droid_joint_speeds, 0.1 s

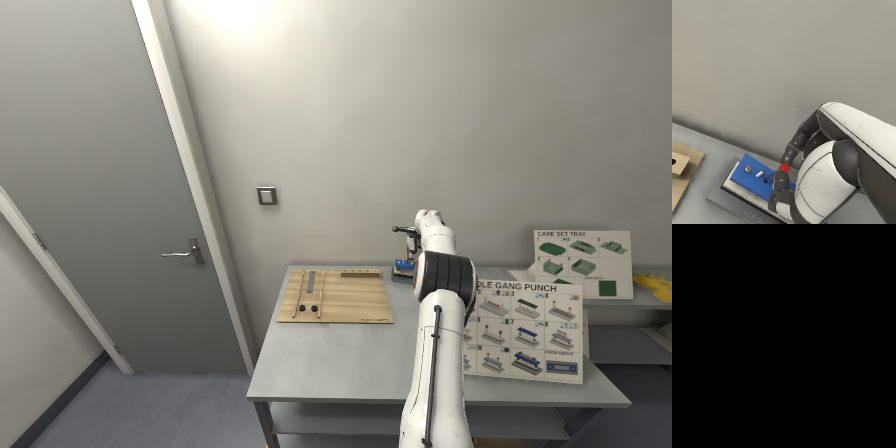R joints 34 47 58 -5 41 -18, 772 -440 138, 5 -2 -100, 87 -49 5, 1, tips 25 49 155, 26 80 156, 9 63 92, -14 60 82, -31 59 74. Torso joints 510. Base. Camera 30 129 756, 85 -24 -46, -27 -96 0

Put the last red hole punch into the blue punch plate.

[0.00, 0.01, 0.00, 0.01, -0.02, 0.01, 1.00, 0.000, 0.000, 0.000, 0.000, 0.000, 0.000, 0.000, 0.000, 0.000, 0.000, 0.000, 0.000, 0.000, 0.000, 0.000, 0.000, 0.000, 0.000, 0.00]
